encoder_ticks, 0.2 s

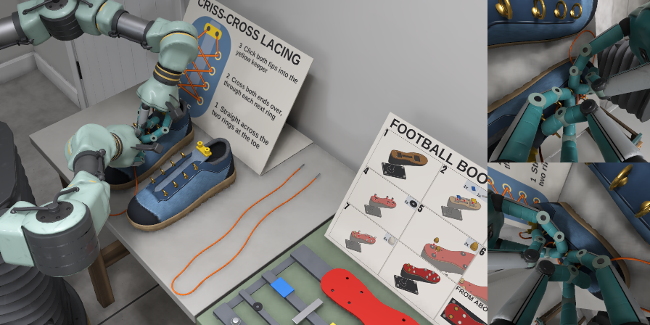R joints 105 39 -110 125 -136 38 64, 501 -8 94, 42 65 -63, -64 -28 -72, 8, tips 0 24 111, 5 3 144, -5 3 144. L joints 103 4 -108 50 -87 123 -138, 518 7 98, -46 -14 -88, -66 -61 44, 10, tips 0 -28 101, 5 -2 144, -6 -2 145. Torso joints 205. Base. Camera 423 -1027 1000, 22 68 -70, 95 -31 0
3242,2490,791,3466,504,2481,2780,8,0,24,111,5,3,144,-5,3,144,3217,2091,820,2622,1054,3447,478,10,0,-28,101,5,-2,144,-6,-2,145,205,0,0,2048

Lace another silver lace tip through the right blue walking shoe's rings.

3242,2490,792,3466,503,2481,2780,4,0,24,114,1,1,142,-1,0,142,3216,2091,822,2624,1055,3445,481,17,0,-29,103,-10,4,134,10,5,134,205,0,0,2048
